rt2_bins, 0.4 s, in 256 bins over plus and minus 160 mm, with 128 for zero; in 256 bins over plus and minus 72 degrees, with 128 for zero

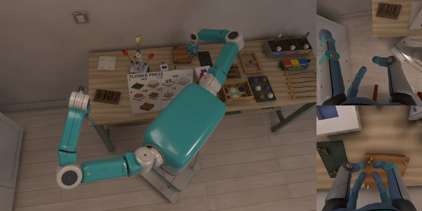R 339 -601 92, -1 0 -100, 100 -3 -1, 23, tips 0 -19 123, 19 0 123, 0 18 124, -18 0 123. L 423 299 411, 33 0 -94, -1 -100 0, 24, tips 0 19 123, 94 0 110, 0 -18 123, -96 0 108. Base. Camera -118 429 1390, 26 -37 -89, -77 -64 4

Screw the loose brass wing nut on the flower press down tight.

0 128 128 128 129 128 216 208 128 128 128 128 128 128 128 128 128 128 128 128 128 128 128 128 128 128 207 128 128 128 128 128 128 128 128 128 128 128 128 128 128 128
